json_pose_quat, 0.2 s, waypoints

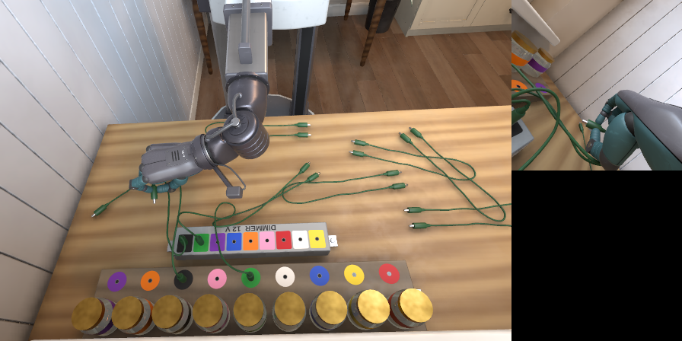R 712 -123 97, 6 -56 -83, 38 -75 54, 0, tips 18 36 105, 19 57 104, 7 32 69, -8 28 64, -17 31 56. Base. Camera 964 145 582, -55 -11 -83, -13 99 -5
{"arm": {"position": [0.712, -0.123, 0.097], "rotation": [0.292, 0.936, 0.194, -0.030], "gripper": 0.000, "thumb": [0.018, 0.036, 0.105], "index": [0.019, 0.057, 0.104], "middle": [0.007, 0.032, 0.069], "ring": [-0.008, 0.028, 0.064], "little": [-0.017, 0.031, 0.056]}, "base": [0.000, 0.000, 0.000]}

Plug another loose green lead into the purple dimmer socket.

{"arm": {"position": [0.713, -0.094, 0.099], "rotation": [0.323, 0.883, 0.333, -0.066], "gripper": 0.001, "thumb": [0.019, 0.046, 0.099], "index": [0.020, 0.048, 0.099], "middle": [0.007, 0.033, 0.070], "ring": [-0.008, 0.028, 0.063], "little": [-0.016, 0.031, 0.057]}}
